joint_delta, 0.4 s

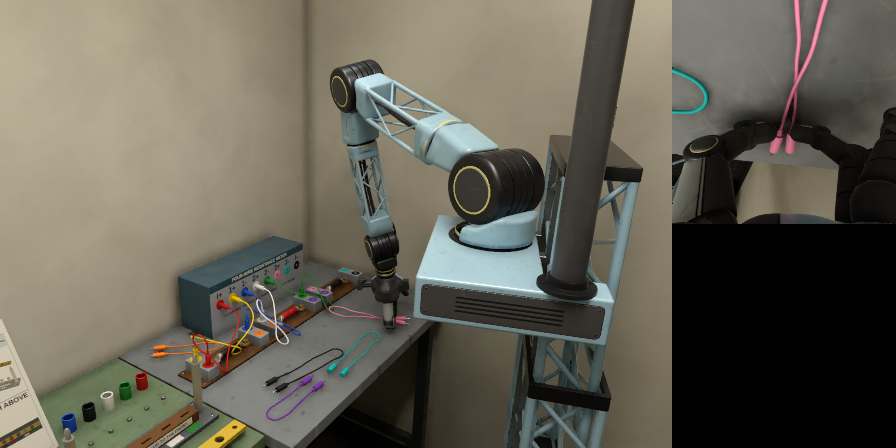R joints 41 67 -13 118 11 -8 30, 316 -449 8, -13 -21 -97, 8 -98 20, 15, tips 0 -21 158, 30 125 157, 0 17 159, -30 125 157. Torso joints 736. Base. Camera 78 1042 832, 26 -91 -32, -96 -28 1

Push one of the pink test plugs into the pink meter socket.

R500502501499501500501489t500506500i500500500m500494501r500500501 B500500500
